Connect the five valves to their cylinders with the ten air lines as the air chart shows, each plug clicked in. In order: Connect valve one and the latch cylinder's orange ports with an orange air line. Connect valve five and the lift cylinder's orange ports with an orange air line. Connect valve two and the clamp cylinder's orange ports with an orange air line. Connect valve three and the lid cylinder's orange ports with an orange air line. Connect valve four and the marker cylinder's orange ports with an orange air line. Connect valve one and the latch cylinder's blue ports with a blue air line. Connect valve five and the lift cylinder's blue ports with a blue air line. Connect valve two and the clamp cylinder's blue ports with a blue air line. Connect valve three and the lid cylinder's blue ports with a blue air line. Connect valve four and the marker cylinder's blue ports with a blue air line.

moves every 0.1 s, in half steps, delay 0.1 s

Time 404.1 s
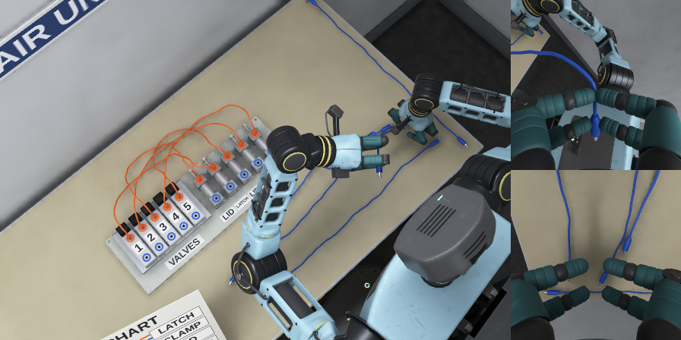C572 R584905409499600498433501575013t519485609i519515610m481514609r481485609e655846380 L549802354587549512550415482000t519506609i519492609m481488608r481511608e485840304

L520394519515494505500
L529444523512494505500
L529490518
L521512513
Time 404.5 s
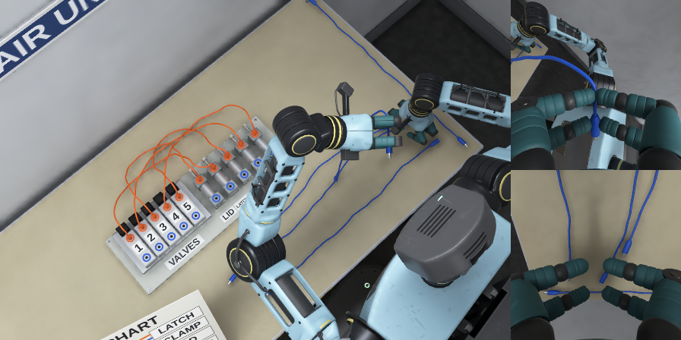C572 R584905409499600498433501575013t519485609i519515610m481514609r481485609e655846380 L552786358585551517553419476000t519506609i519492609m481488608r481511608e485821307

L512516505502498499500
hold
hold
hold
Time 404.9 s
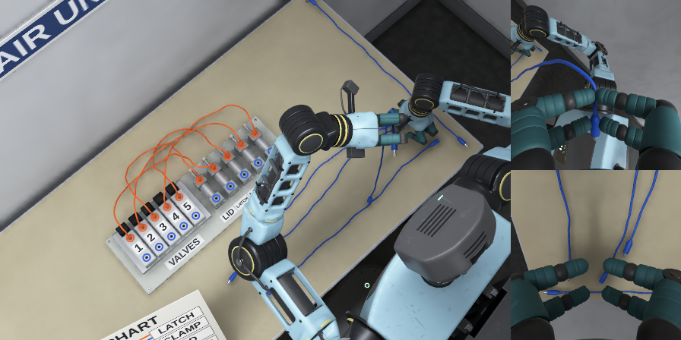C572 R584905409499600498433501575013t519485609i519515610m481514609r481485609e655846380 L554789360584550519553419476000t519506609i519492609m481488608r481511608e486821308

hold
hold
hold
hold
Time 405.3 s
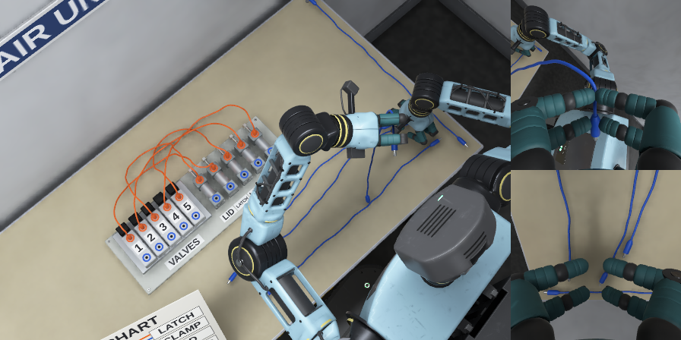C572 R584905409499600498433501575013t519485609i519515610m481514609r481485609e655846380 L554789360584550519553419476000t519506609i519492609m481488608r481511608e486822308

hold
hold
hold
hold
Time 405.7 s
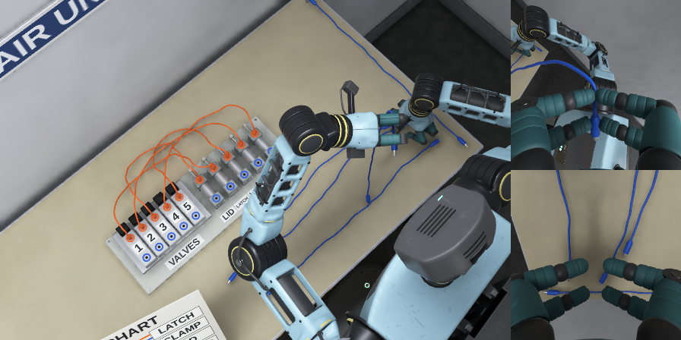C572 R584905409499600498433501575013t519485609i519515610m481514609r481485609e655846380 L554789360584550519553419476000t519506609i519492609m481488608r481511608e486822308

hold
hold
L498498497
L493496504
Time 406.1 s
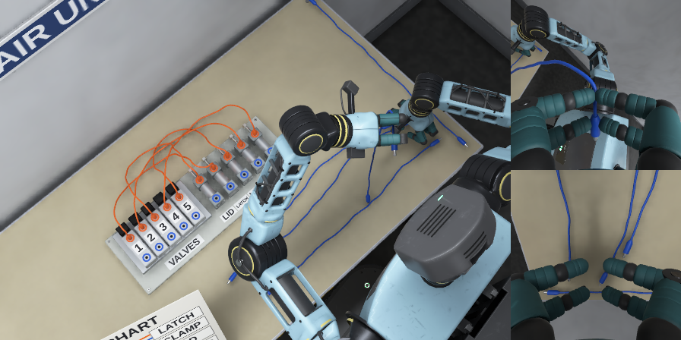C572 R584905409499600498433501575013t519485609i519515610m481514609r481485609e655846380 L554789360584550519553419476000t519506609i519492609m481488608r481511608e486822308

L486496515
L473496534
L464496546
L458498552e505466504
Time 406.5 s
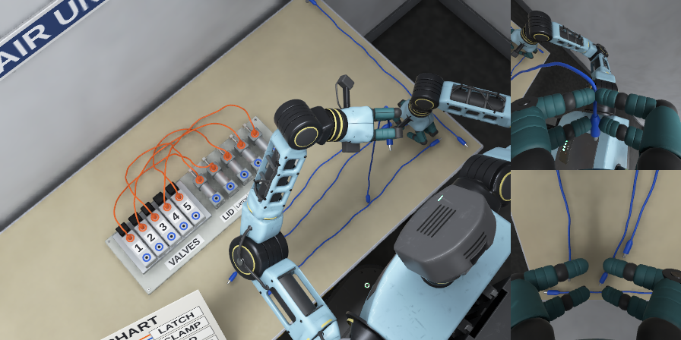C572 R584905409499600498433501575013t519485609i519515610m481514609r481485609e655846380 L551788363585550518553419476000t519506609i519492609m481488608r481511608e486820308

L458500547e500464500
L465502536e498474497
L476502518e499486498
L489504497e493498495
